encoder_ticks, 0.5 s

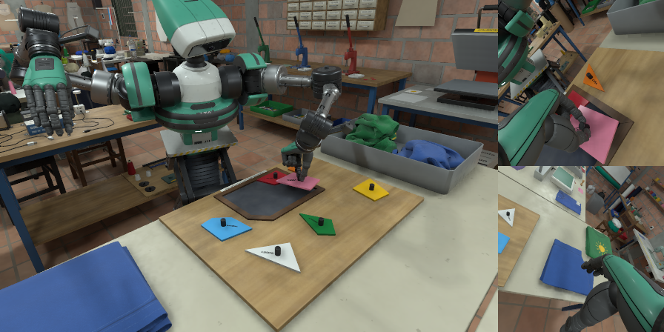R joints 52 110 -9 118 106 -77 24, 410 -377 314, 0 0 -100, 100 0 0, 96, tips 15 -12 123, 21 106 124, 4 106 125, -13 107 122, -28 104 102. L joints 105 38 -100 83 118 -112 -138, 463 194 68, 0 0 -100, 99 -10 0, 2, tips 15 -34 124, 16 -58 125, 7 -45 63, -10 -43 56, -22 -42 51. Torso joints 193. Camera 1166 -251 511, -83 33 -44, 38 92 -3
2638,3305,1949,3393,3257,1174,2321,96,15,-12,123,21,106,124,4,106,125,-13,107,122,-28,104,102,3244,2475,911,2988,3394,775,476,2,15,-34,124,16,-58,125,7,-45,63,-10,-43,56,-22,-42,51,193

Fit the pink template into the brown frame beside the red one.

2639,3305,1947,3393,3257,1175,2321,96,15,-12,123,21,106,124,4,106,125,-13,107,122,-28,104,102,3294,2454,836,3051,3381,787,369,0,16,-43,121,17,-50,122,7,-44,63,-10,-42,56,-21,-42,51,193
